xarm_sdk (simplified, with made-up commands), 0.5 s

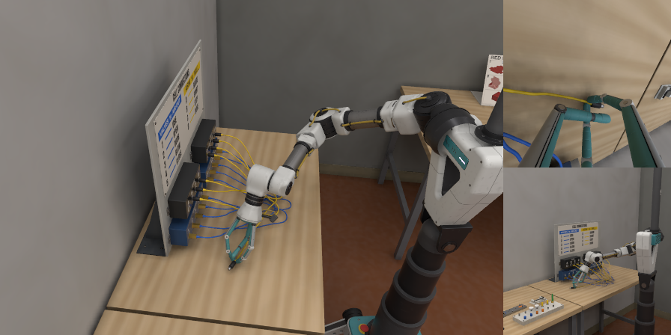R 626 -57 9, 27 42 -86, 47 72 50, 24, tips 0 41 169, 6 3 198, -8 3 198. Base. Camera 662 789 1052, -7 -79 -61, -100 7 3
arm.set_servo_cartesian([625.5, -56.8, 9.3, 149.8, 0.0, 146.9])
arm.set_gripper_position(119)
arm.move_thumb(0.0, 40.7, 169.4)
arm.move_index(5.7, 3.3, 198.3)
arm.move_middle(-7.7, 3.3, 198.2)
base.move(0.0, 0.0, 0.0)

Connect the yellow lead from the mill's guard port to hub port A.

arm.set_servo_cartesian([644.5, -72.2, 65.8, 149.9, -0.3, 127.8])
arm.set_gripper_position(223)
arm.move_thumb(0.0, 41.2, 169.7)
arm.move_index(-24.2, -0.5, 185.7)
arm.move_middle(23.1, 1.9, 185.7)
base.move(0.1, 0.1, 0.0)
